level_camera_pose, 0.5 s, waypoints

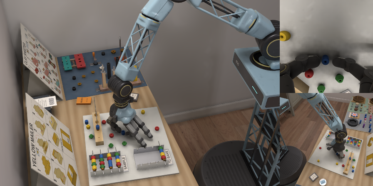R -74 1210 1179, 2 100 -2, 88 -3 -48, 25, tips 0 -25 158, 30 125 157, 0 23 160, -30 125 157. Camera 1228, 0 63 77, 100 0 0
R481803545502600498588497452025t500500500i500500500m500500500r500500500

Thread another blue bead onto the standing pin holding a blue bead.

R481803545502600498588497452015t500505500m500495500
